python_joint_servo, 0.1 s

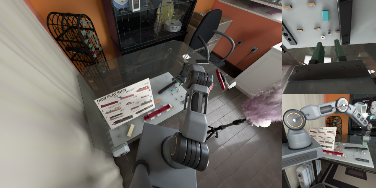R joints 6 69 57 0 54 39, 654 -62 101, 0 0 -100, 70 71 0, 31. Torso joints 565. Base. Head 12 58. Camera 7 181 828, 52 11 -85, 21 -98 0
arm.servo_j([0.104, 1.203, 1.001, 0.001, 0.938, 0.677])
arm.gripper.move(0.031)
torso.move(0.565)
base.move(0.000, 0.000, 0.000)
head.move(0.208, 1.013)

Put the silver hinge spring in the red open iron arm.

arm.servo_j([0.106, 1.265, 0.944, 0.001, 0.932, 0.675])
base.move(0.000, 0.000, -0.001)
